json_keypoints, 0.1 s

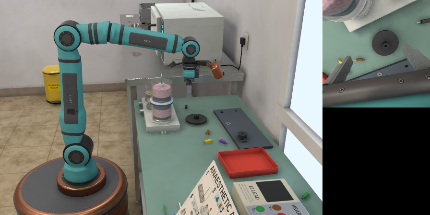R 619 82 168, 0 -1 -100, -4 100 -1, 110. Base. Camera 685 -1605 849, -11 90 -41, 99 11 -1
{"arm": {"points": [619.4, 82.4, 287.6, 621.9, 16.7, 168.0, 616.1, 146.5, 167.2]}, "base": [0.0, 0.0, 0.000]}

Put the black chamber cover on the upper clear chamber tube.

{"arm": {"points": [647.8, 101.8, 236.3, 653.0, 37.3, 116.2, 641.5, 166.8, 116.5]}, "base": [0.1, 0.0, 0.000]}
